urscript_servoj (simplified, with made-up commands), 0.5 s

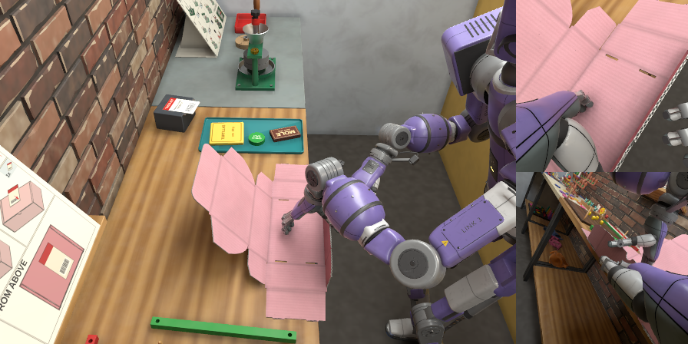R joints -3 20 -9 129 39 -54 -34, 315 -87 791, 16 17 -97, 66 72 23, 30, tips 56 104 74, 27 144 97, 5 153 102, -19 146 96. L joints 68 21 -60 93 43 -92 33, 448 39 820, -43 19 -88, -81 35 47, 96, tips 16 14 122, 21 -130 107, 4 -131 108, -13 -131 104. Torso joints 452. Base. Camera 566 803 1752, 4 -73 -69, -100 -5 -1
right: servoj([-0.0512, 0.3546, -0.1639, 2.2528, 0.6838, -0.9460, -0.5946])
right: rq_move(176)
right: set_thumb([0.056, 0.104, 0.074])
right: set_index([0.027, 0.144, 0.097])
right: set_middle([0.005, 0.153, 0.102])
right: set_ring([-0.019, 0.146, 0.096])
left: servoj([1.1903, 0.3694, -1.0545, 1.6221, 0.7551, -1.5976, 0.5764])
left: rq_move(0)
left: set_thumb([0.016, 0.014, 0.122])
left: set_index([0.021, -0.130, 0.107])
left: set_middle([0.004, -0.131, 0.108])
left: set_ring([-0.013, -0.131, 0.104])
set_torso([0.452])
set_base([0.000, 0.000, 0.0000])

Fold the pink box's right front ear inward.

right: servoj([0.1676, 0.6953, -0.0405, 2.1596, 0.9716, -1.3444, -0.6196])
right: set_thumb([0.056, 0.104, 0.075])
right: set_ring([-0.018, 0.145, 0.097])
left: servoj([1.1940, 0.3539, -1.0596, 1.5749, 0.7829, -1.6154, 0.5572])
left: set_thumb([0.013, 0.011, 0.122])
left: set_middle([0.004, -0.129, 0.111])
